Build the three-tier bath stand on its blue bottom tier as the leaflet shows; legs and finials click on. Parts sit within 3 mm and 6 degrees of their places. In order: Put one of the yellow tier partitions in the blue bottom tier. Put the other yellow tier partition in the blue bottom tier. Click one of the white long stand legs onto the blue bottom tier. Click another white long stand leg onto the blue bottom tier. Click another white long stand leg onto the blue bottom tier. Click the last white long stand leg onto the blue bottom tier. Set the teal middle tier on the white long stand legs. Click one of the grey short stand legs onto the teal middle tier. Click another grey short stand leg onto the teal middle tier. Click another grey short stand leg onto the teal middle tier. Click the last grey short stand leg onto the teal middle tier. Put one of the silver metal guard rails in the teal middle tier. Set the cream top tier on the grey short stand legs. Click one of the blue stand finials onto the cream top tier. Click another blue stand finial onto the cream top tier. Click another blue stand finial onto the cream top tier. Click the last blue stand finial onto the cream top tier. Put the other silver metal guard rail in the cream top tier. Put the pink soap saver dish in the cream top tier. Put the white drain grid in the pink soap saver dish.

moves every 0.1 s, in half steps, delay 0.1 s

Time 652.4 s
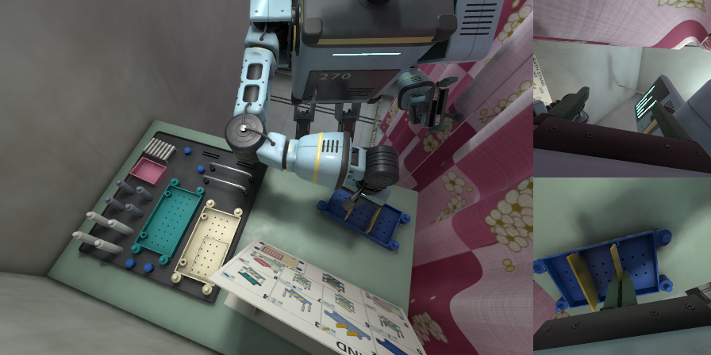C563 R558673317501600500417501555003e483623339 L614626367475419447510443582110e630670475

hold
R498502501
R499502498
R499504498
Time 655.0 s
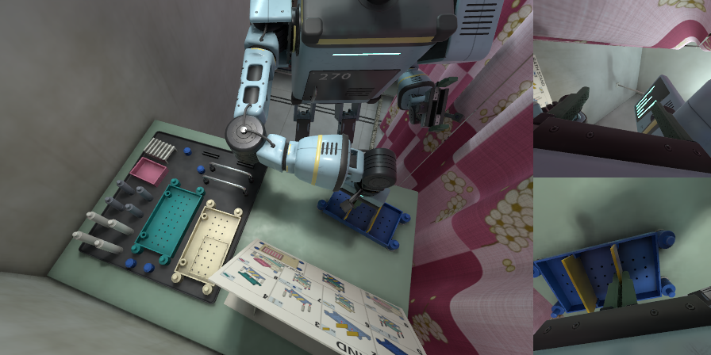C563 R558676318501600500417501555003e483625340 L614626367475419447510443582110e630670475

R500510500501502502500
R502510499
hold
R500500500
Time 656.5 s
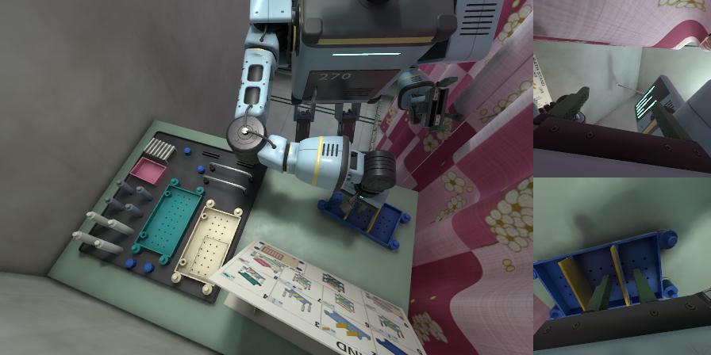C563 R558678318500600500417500556040e483625340 L614626367475419447510443582110e630670475

R500498500
R500490500
R499480498
R497464499
R489452499
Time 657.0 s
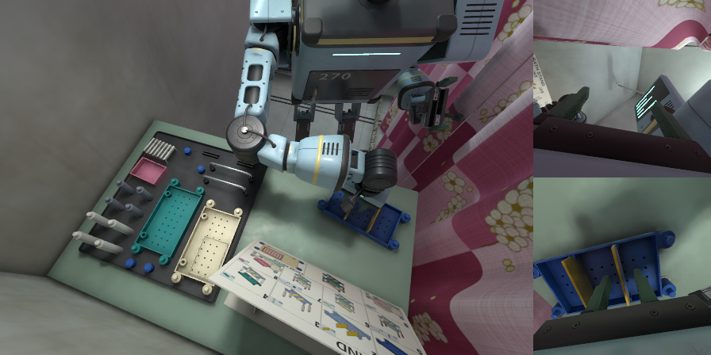C563 R558675317500600500417500556040e483623339 L614626367475419447510443582110e630670475

R456456494498500501500
R418466490495500504500
R399480488495502504500
R395486489495502504500
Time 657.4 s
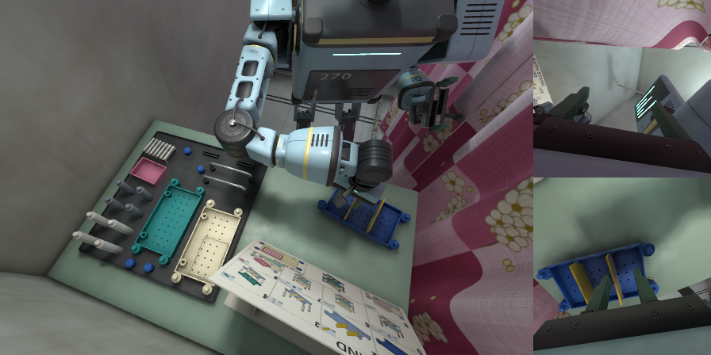C563 R546666316499600497417500556040e470619342 L614626367475419447510443582110e630670475

R395492489496502506500
R394492487494502506500
R392492488493502504500
R392490488493502504500
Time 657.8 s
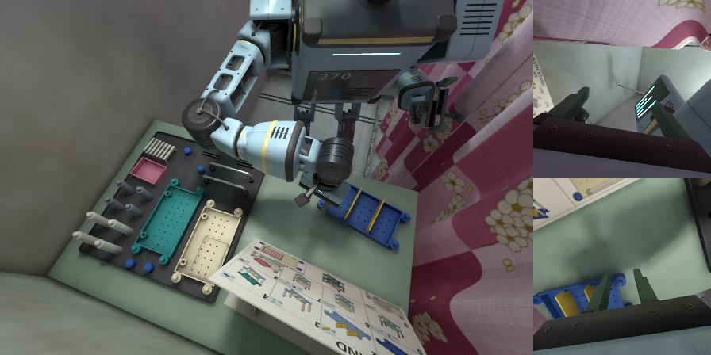C563 R523664313495600492418500557040e452617350 L614626367475419447510443582110e630670475

R394490487496502506500
R394490487496500506500
R394492487494502506500
R392492488493502504500
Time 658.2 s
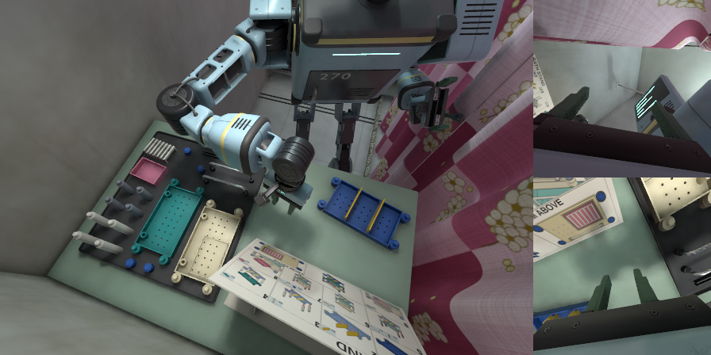C563 R500662310492599488418500558040e438615361 L614626367475419447510443582110e630670475

R392492488493502504500
R395492489496502506500
R394490487496502506500
R394490487493502504500
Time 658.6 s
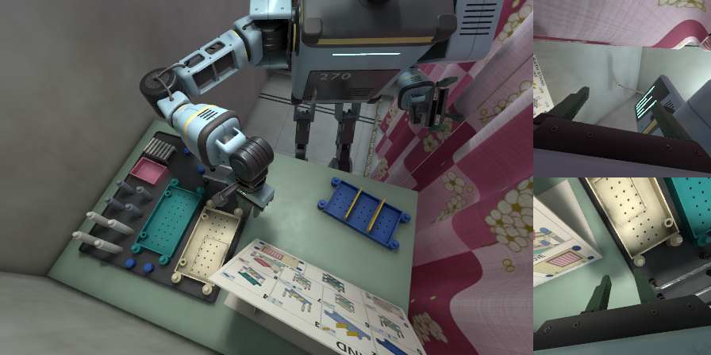C563 R477660307488598484419500559040e428613373 L614626368475419447510443582110e630670475

R392490488493502504500e467486551
R392492488494502506500
R394490487494502506500
R393492490494500506500
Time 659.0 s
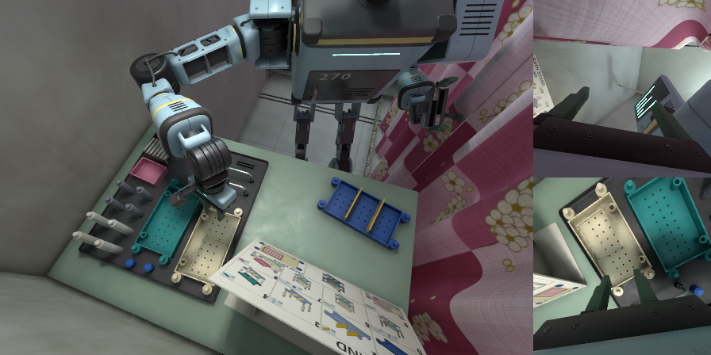C563 R453658304484597479420500560040e422611383 L614626368475419447510443582110e630670475

R393492490493502504500
R392490488493502504500
R394490487494502506500
R394490487494502506500
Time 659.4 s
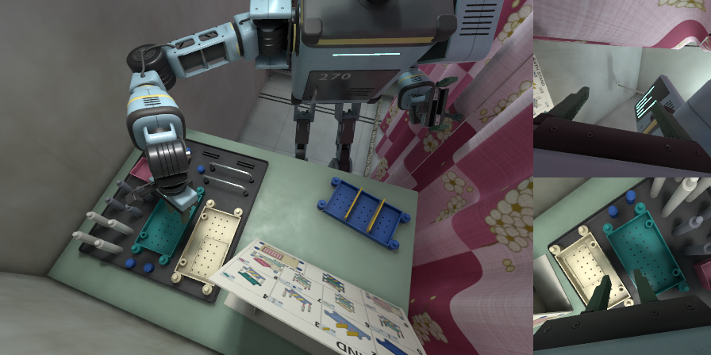C563 R430656301481595475421500561040e419611390 L614626368475419447510443582110e630670475

R394490487494502506500
R392490488494502506500
R393490490494502506500
R397492488494502506500e501492497
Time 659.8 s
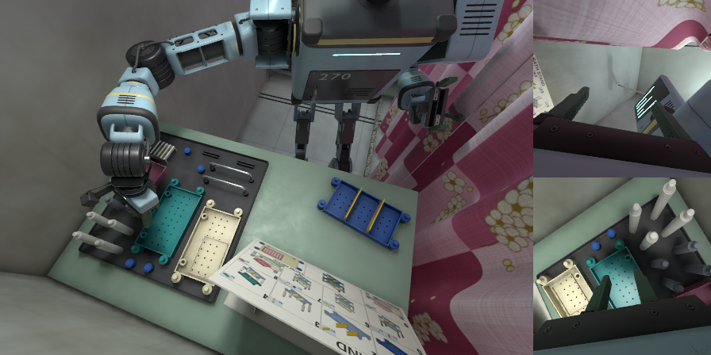C563 R407654298477593471422500562040e418611392 L614626367475419447510443582110e630670475

R412498490493500504500
R434502491495500504500
R458512495
R478514497499500503500
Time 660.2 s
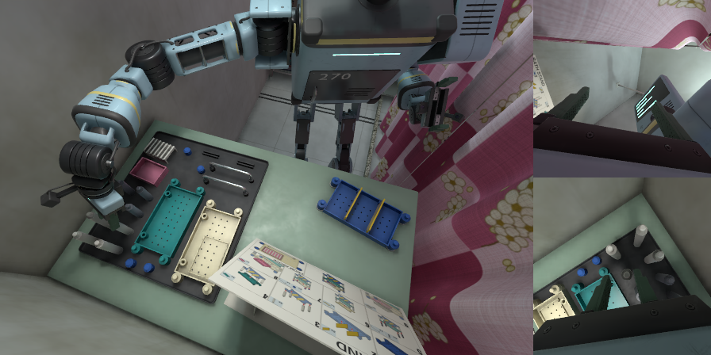C563 R390654296475591468422500563040e419610390 L614626368475419447510443582110e630670475

R489510499
R496506499
hold
hold
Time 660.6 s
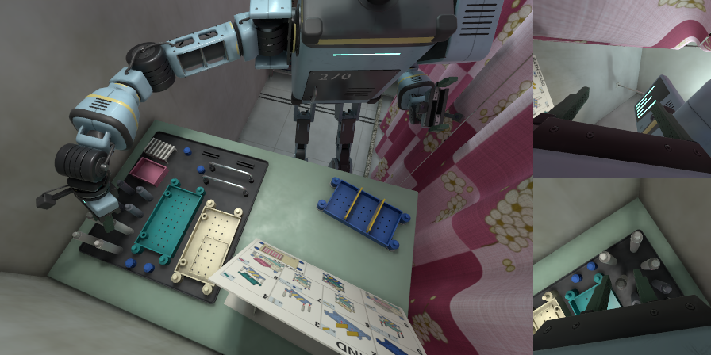C563 R387656296474591468422500562040e419611390 L614626368475419447510443582110e630670475

hold
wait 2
R506514498498502501500
R511530496
R509546497
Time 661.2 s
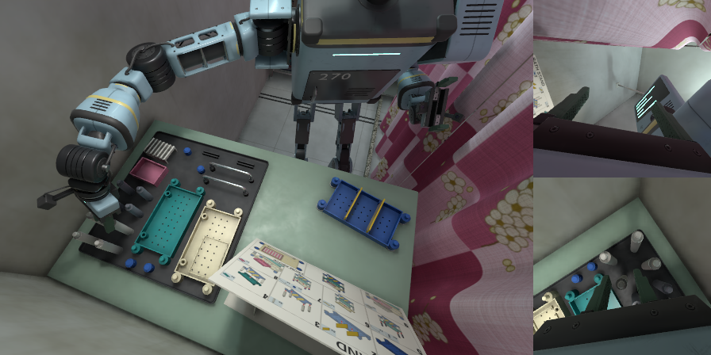C563 R388658296473591467422500563040e419612390 L614626368475419447510443582110e630670475

R506554498
R502548499
R500534500
R500516500
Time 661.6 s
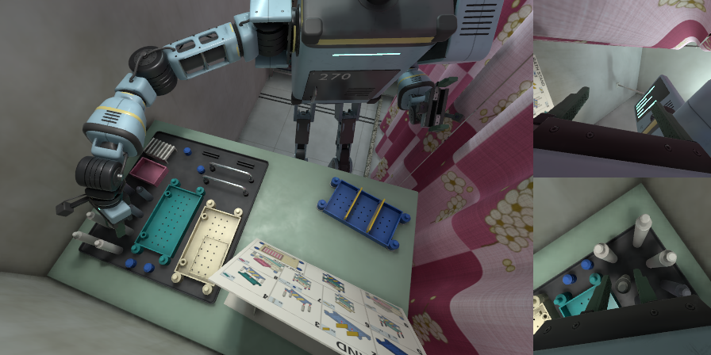C563 R389668295473591467423500563040e419614390 L614626367475419447510443582110e630670475

R500504500
hold
hold
R500500500500500500460
hold
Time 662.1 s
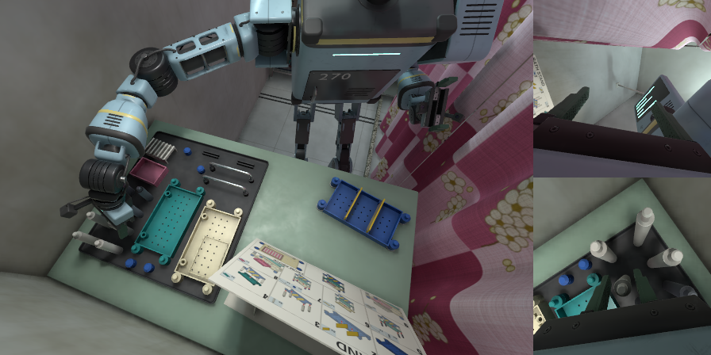C563 R389670295473591467423500563040e419615389 L614626367475419447510443582110e630670475

hold
hold
R500500500
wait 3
R502486499
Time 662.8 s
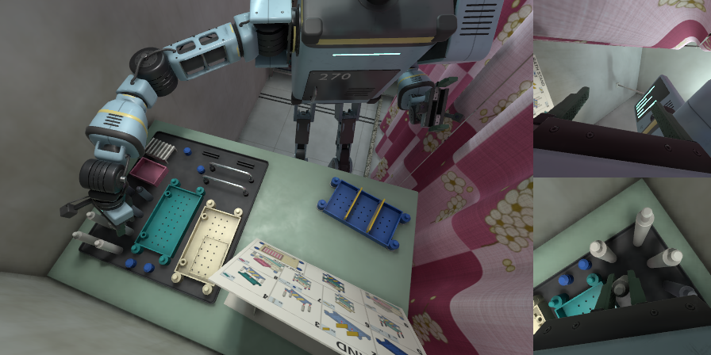C563 R389670295473591467423500563020e419615390 L614626367475419447510443582110e630670475

R506472500
R523460499500498500500
R543456496500496500500
R570466493500492500500
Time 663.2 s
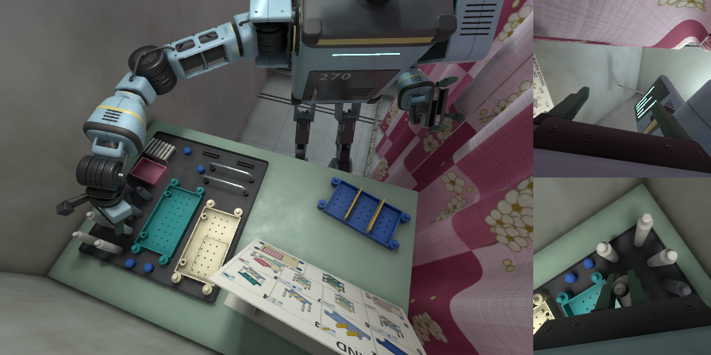C563 R393663295473590467422500562020e418613391 L614626367475419447510443582110e630670475

R595480493500486500500
R607488493499484498500
R609490493501486497500
R611492492502486499500e506494485
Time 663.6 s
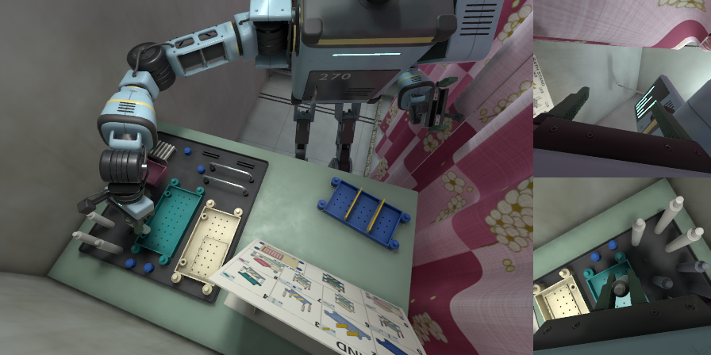C563 R413658294477590464416500555020e418612391 L614626367475419447510443582110e630670475

R611492490500486500500
R609490491499486498500
R609490493501484497500
R609490493502484499500
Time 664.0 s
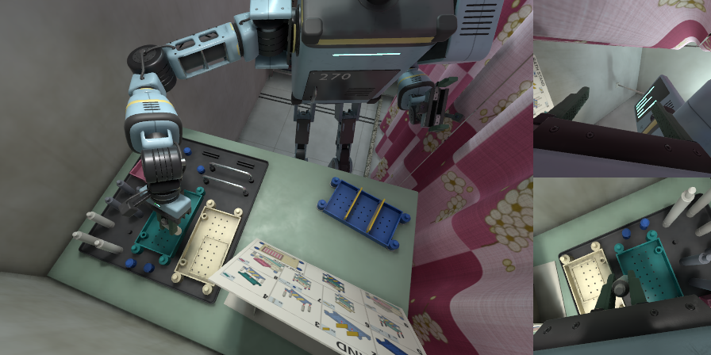C563 R437656293481590462411500546020e421612386 L614626367475419447510443582110e630670475

R609490491500486500500
R611490492500486500500
R611490492500486500500e528494452
R609490493500486500500
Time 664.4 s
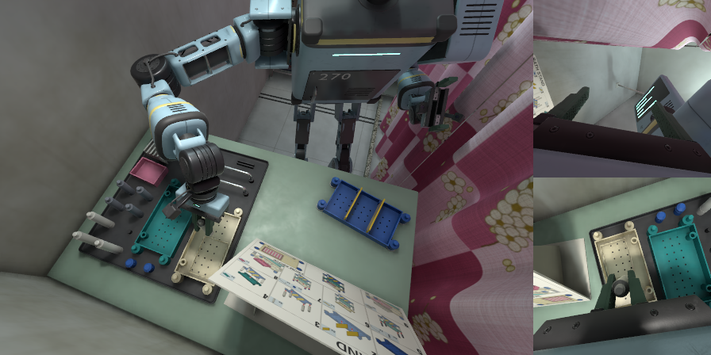C563 R461654291485590460407500536020e426612376 L614626367475419447510443582110e630670475

R609490493500484500500
R609494493502484499500
R609496493499486498500
R609500493499486498500
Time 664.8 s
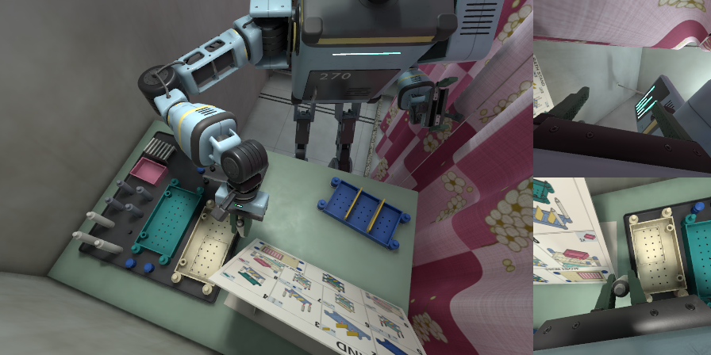C563 R484652290489591459403500525020e435612364 L614626367475419447510443582110e630669475

R609504493500486500500
R609504493500484500500
R609504493500484500500e565496449
R609504493500486500500
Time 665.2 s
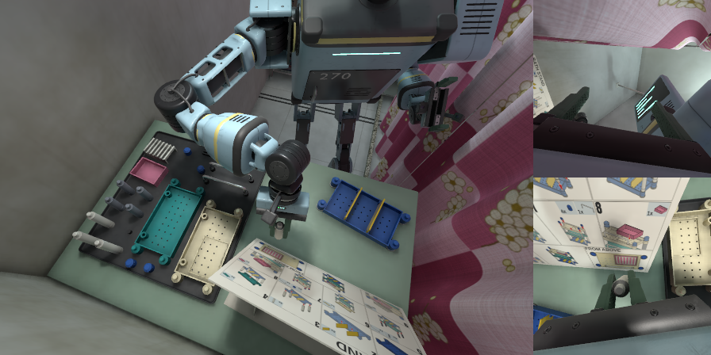C563 R508653289494591458401500514020e448612352 L614626367475419447510443582110e630670475

R610502494500486500500
R610502494500486500500
R609504493499486498500
R609504493499484498500
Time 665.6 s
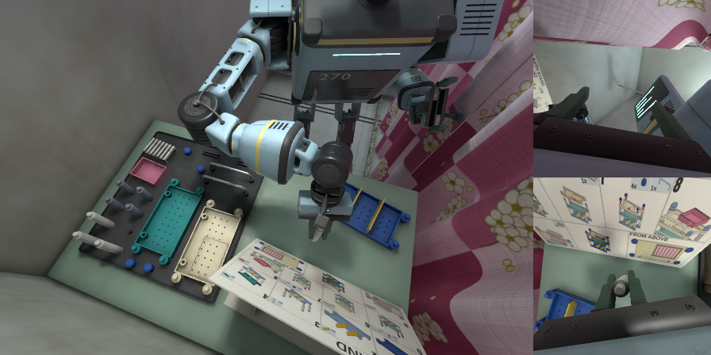C563 R532654288498591458400500504020e465612343 L614626367475419447510443582110e630670475

R607504493498484501500
R609502493498486501500
R610502494500486500500
R610502494499484498500
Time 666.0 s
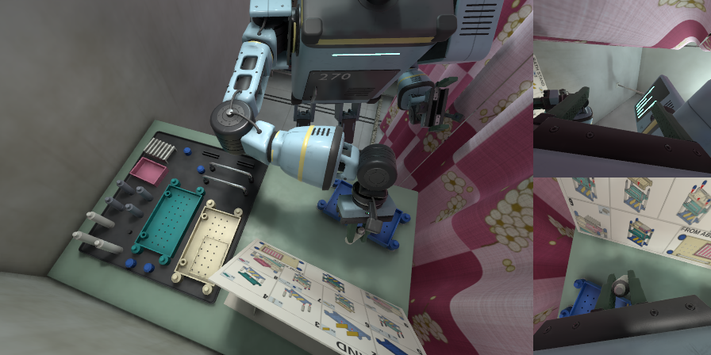C563 R556655286503591458400500493020e485612338 L614626367475419447510443582110e630670475

R606504494497486499500
R590504493498488501500
R570504495500490500500
R547506497499492498500
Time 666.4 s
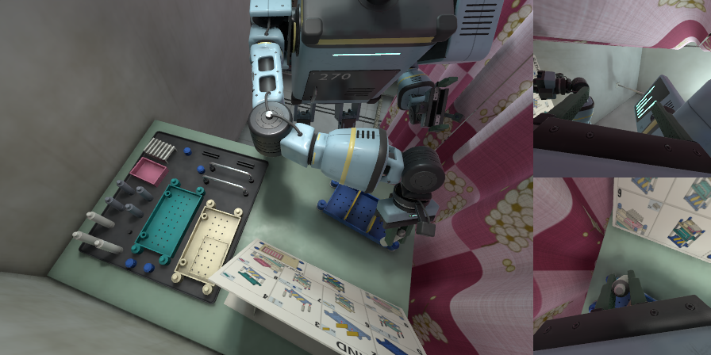C563 R577656285507591459402500483020e503612337 L614626367475419447510443582110e630670475

R529508499
R515506499
R506502500
hold
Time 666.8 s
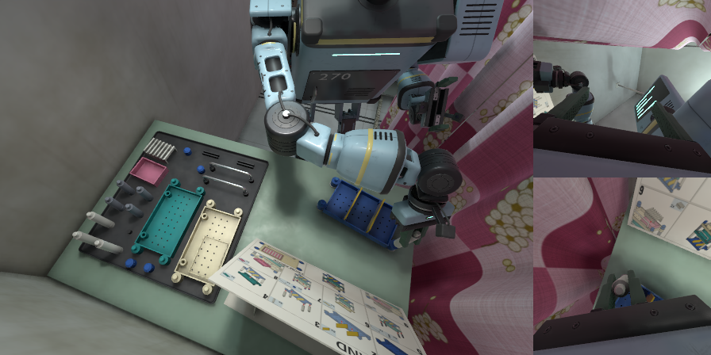C563 R583657285509591458402500480020e506612338 L614626367475419447510443582110e630670475

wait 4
R502500506
R504502511
R503508508
R501516502
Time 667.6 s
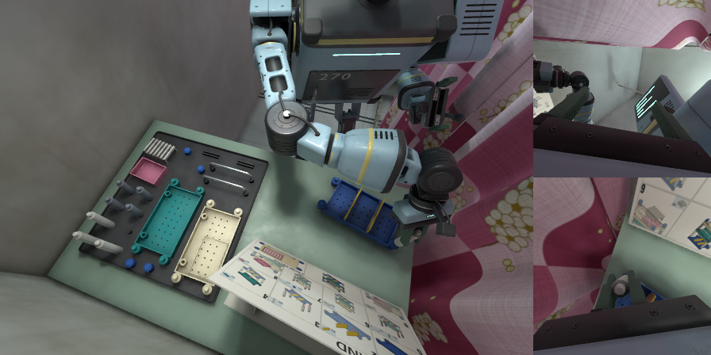C563 R583657287509590458402500480020e506613338 L614626367475419447510443582110e630670475

R500520500
R500522500
R500524500
R500528500
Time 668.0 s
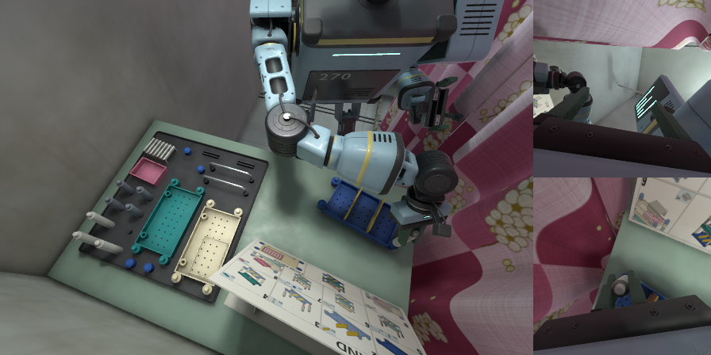C563 R584661286509590458402500480020e506615338 L614626367475419447510443582110e630670475

R501530502
R501532502
R501532502
hold
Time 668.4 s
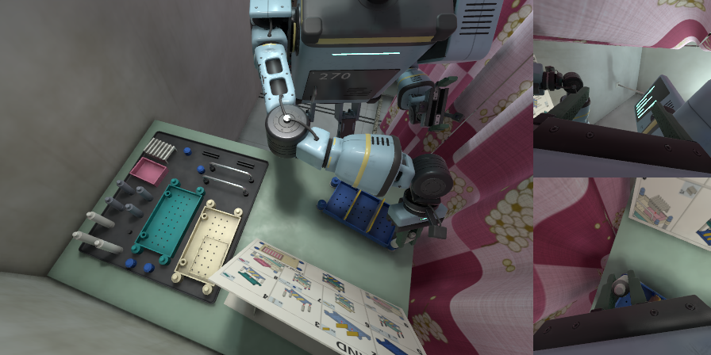C563 R584663286509590458402501480021e506616338 L613626368475419447510443582110e630669475

R501518502
R501506502
R501502502
hold
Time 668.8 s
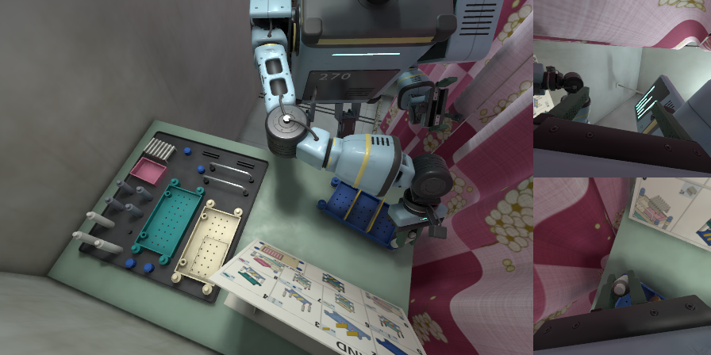C563 R584663286509590458402501480021e506616338 L614626367475419447510443582110e630670475

hold
hold
R501502502501500502519
hold
hold
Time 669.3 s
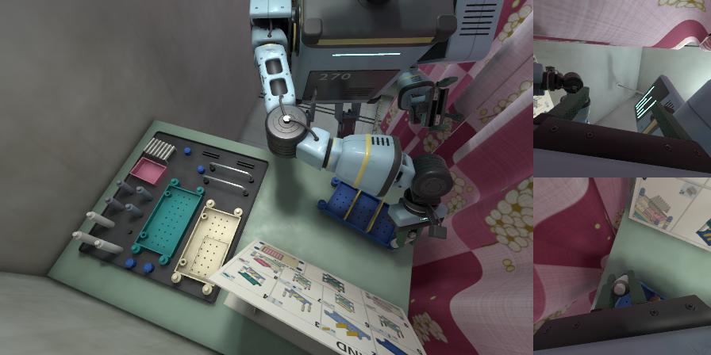C563 R584664287509590458402500480033e506616338 L614626367475419447510443582110e630670475

R500498500
R500496500
R500490500
R500480500
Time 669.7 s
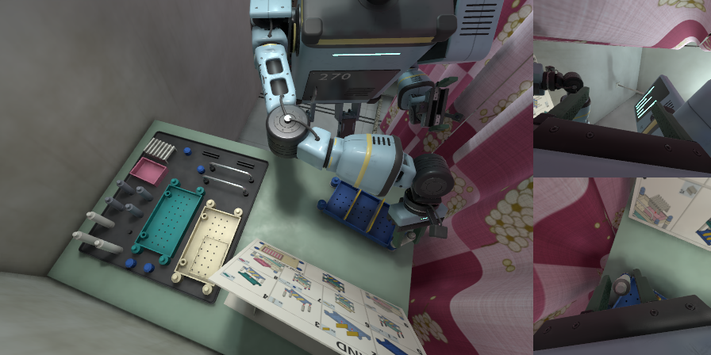C563 R584663287508591458402500480040e507615338 L614626367475419447510443582110e630670475

R500460500
R496444499
R478432499500502500500
R457428498500506500500
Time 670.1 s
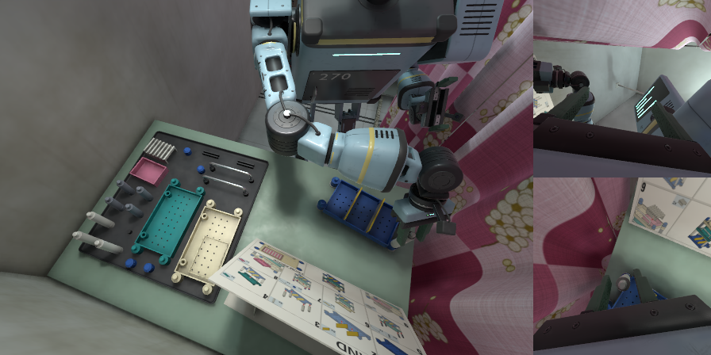C563 R583654287508590458402500480040e505609337 L614626367475419447510443582110e630670475

R425452498500510500500
R398484499498512501500e411502500
R387502496497514499500
R387502496497516499500
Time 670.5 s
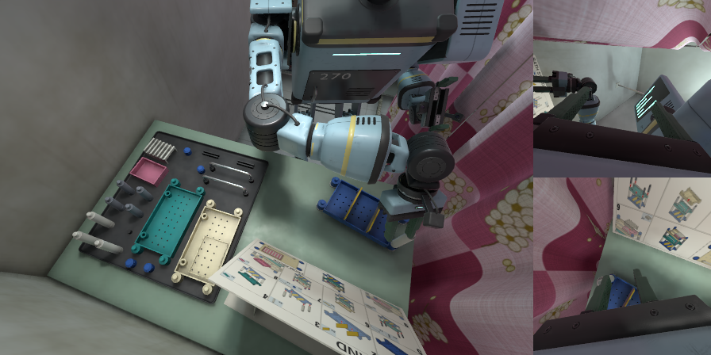C563 R565645286505590456401500488040e487607338 L614626367475419447510443582110e630669475

R387504498498516501500
R387502498498514501500
R387502498498514501500
R385502497498514501500
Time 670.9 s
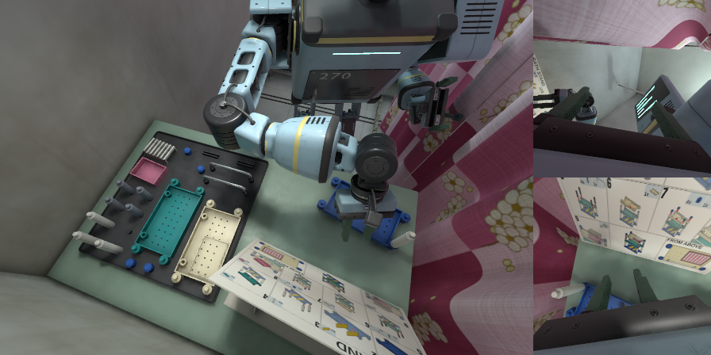C563 R540645285501589454400500499040e467608342 L614626367475419447510443582110e630669475

R387500498498514501500
R387500498498514501500
R387500498498516501500
R385502497498516501500
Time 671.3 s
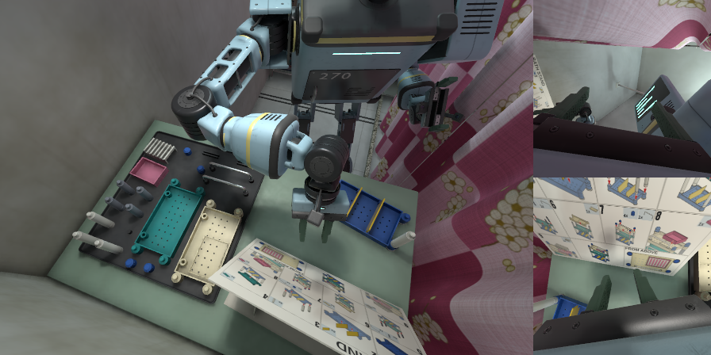C563 R516646284495588452400500510040e450609351 L614626367475419447510443582110e630669475

R387500496498514501500
R387500498498514501500
R387502498498514501500
R386502499498514501500
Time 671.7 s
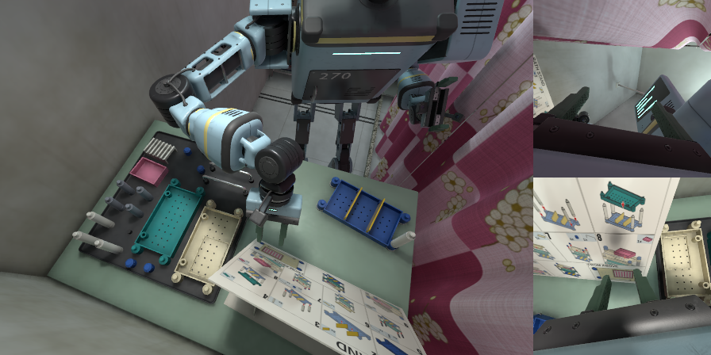C563 R491646283490587452402500521040e437609362 L614626367475419447510443582110e630669475

R386502499496514501500
R387502498496516501500
R387504498498516501500
R387506498499514503500
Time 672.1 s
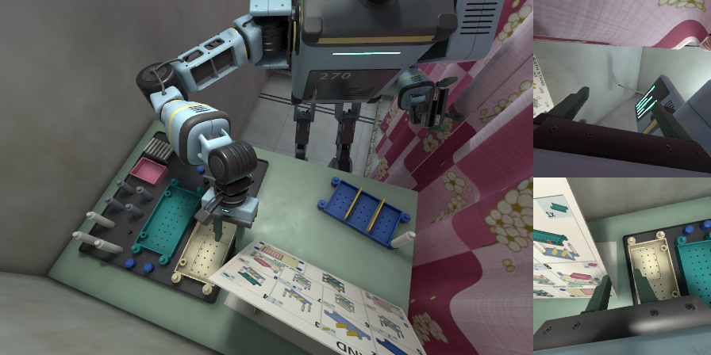C563 R466646283484586451405501531040e428610372 L614626368475419447510443582110e630669475

R386506499497514503500
R386506499496514501500
R386506499496514501500
R387506498497516503500
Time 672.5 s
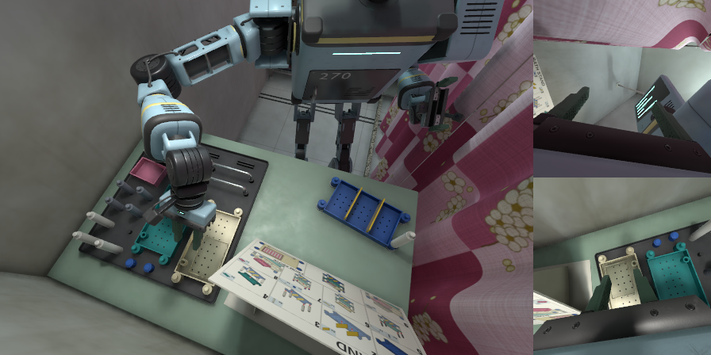C563 R442647282479585451409500541040e423611381 L614626367475419447510443582110e630669475

R387506498497516503500
R386506499499514503500
R386506500498514501500
R386506500496514501500
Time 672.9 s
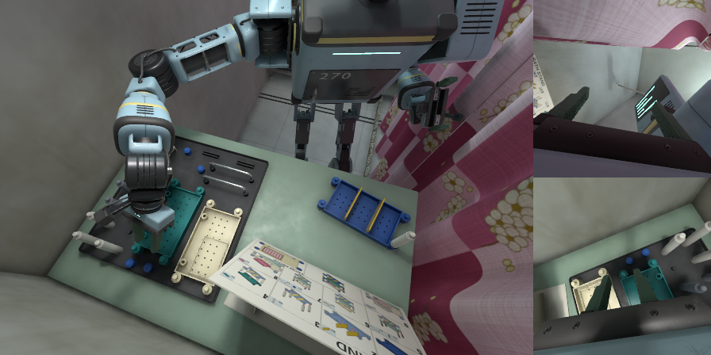C563 R417649281472584453414500551040e421611384 L614626367475419447510443582110e630669475

R386506500497514503500e499496498
R392506499497514503500e504494492
R408506497497512503500
R428508499499510503500
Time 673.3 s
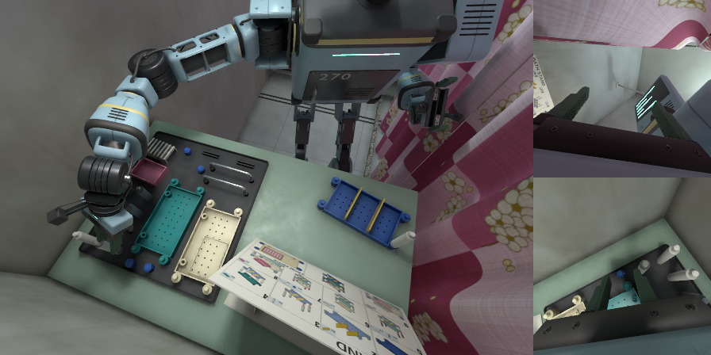C563 R393651281466583455420500560040e422611382 L614626368475419447510443582110e630670475

R453514499499506503500
R477516499499504503500
R489512499
hold
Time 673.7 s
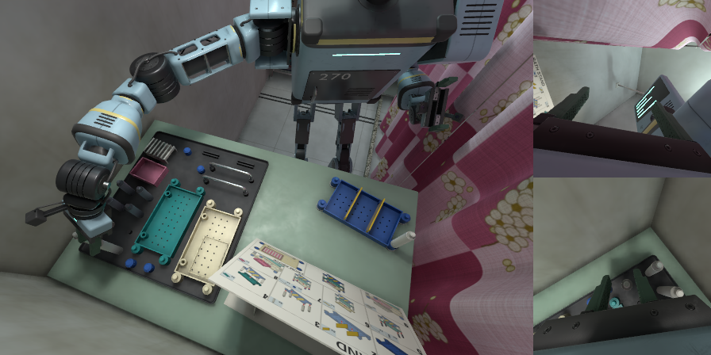C563 R384654281464582456422500563040e423612380 L614626367475419447510443582110e630670475

hold
R502500499
hold
hold
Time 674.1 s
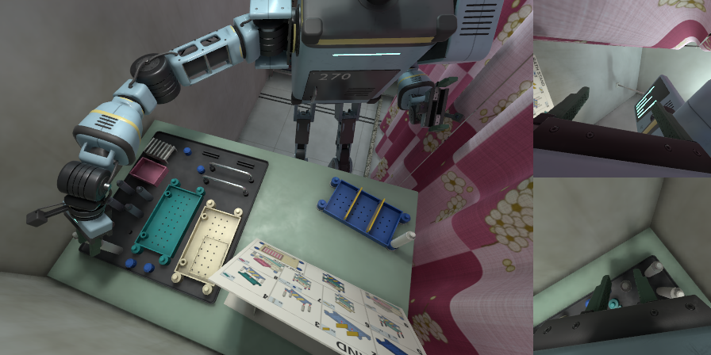C563 R384654281463582456422500563040e423612380 L614626367475419447510443582110e630670475

hold
R501516502499500498500
R501536502
R501554502
R501562502
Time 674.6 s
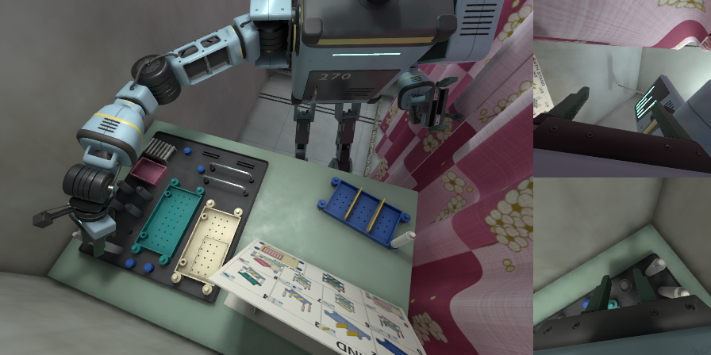C563 R384661281464582455423500563040e423614381 L614626367475419447510443582110e630670475

R500554500
R502536499
R502518499
hold
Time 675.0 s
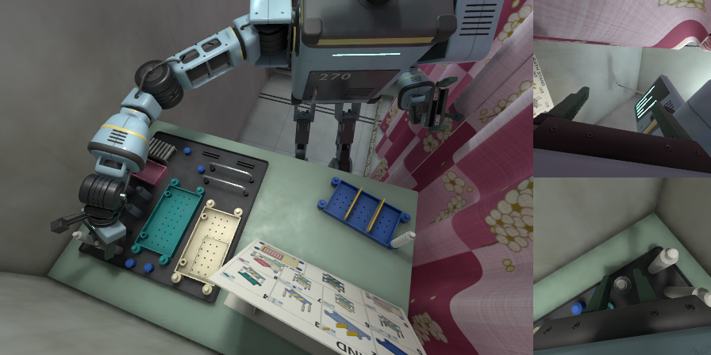C563 R384669281464582455423500563040e424617380 L614626367475419447510443582110e630670475

hold
hold
R500500500500500500460
hold
hold
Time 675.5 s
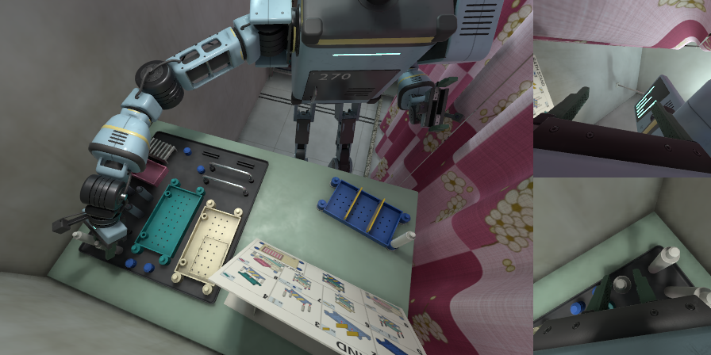C563 R384670281464582455423500563024e424617380 L614626367475419447510443582110e630670475

hold
hold
hold
R502486499
R506470500
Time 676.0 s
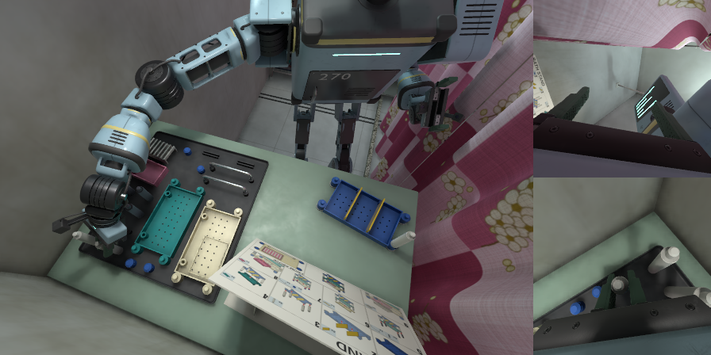C563 R384669281464582456423500563020e424617380 L614626367475419447510443582110e630670475

R520454502500498500500
R537448502499494498500
R567456505499490498500
R596470508500486500500
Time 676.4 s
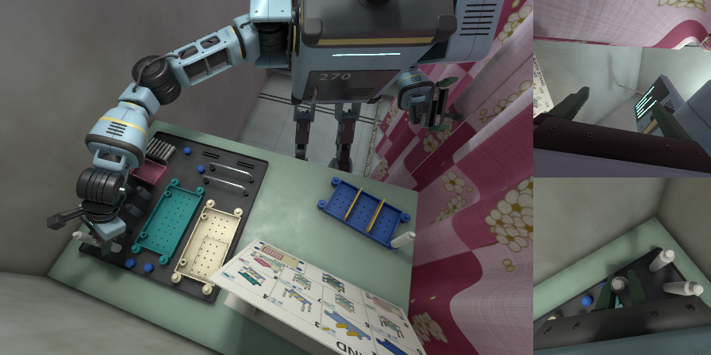C563 R390659282465582454421501561020e421614384 L614626367475419447510443582110e630670475

R609484512502482499500
R613494510501482497500
R615500510501482497500
R615502510500482500500
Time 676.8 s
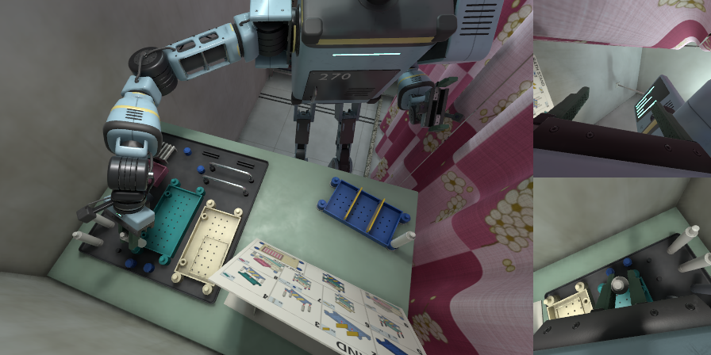C563 R414656284471582450414501551020e419613389 L614626368475419447510443582110e630670475

R616500512500482500500e501496497
R618500511502482499500e506494485
R617498509501482497500
R615500510502482499500
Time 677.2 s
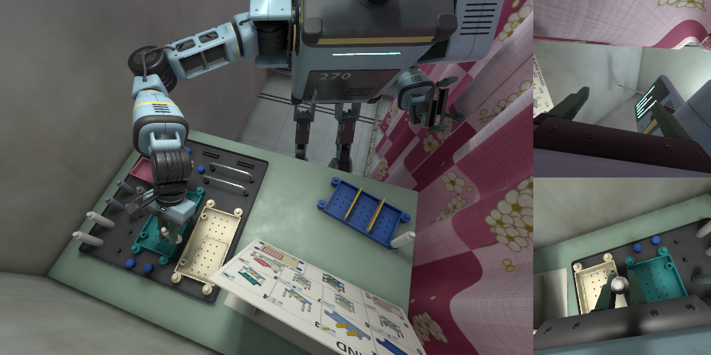C563 R439656287478582447408500538020e420613387 L614626367475419447510443582110e630670475

R615496510500482500500
R616500512500482500500
R616500512499482498500
R613498510499482498500
